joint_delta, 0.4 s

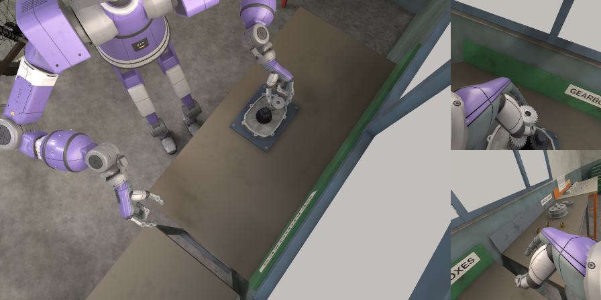R joints 47 58 -39 124 11 -58 126, 551 -201 161, 58 58 -57, 71 -71 0, 30, tips 15 16 124, 15 77 126, 7 44 74, -10 40 66. L joints -25 64 17 138 -1 -47 134, 414 317 118, 63 -47 -62, -59 -81 0, 24, tips 15 -20 124, 15 -73 125, 6 -45 63, -10 -43 56. Torso joints 469. Base. Camera 711 -52 1081, -24 13 -96, 49 87 -1

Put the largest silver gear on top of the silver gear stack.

R499499499499499500500499t500500500m500500500r500500500 L465464511528476500486485t501484497i502515497m500500500r500500500 B500500500
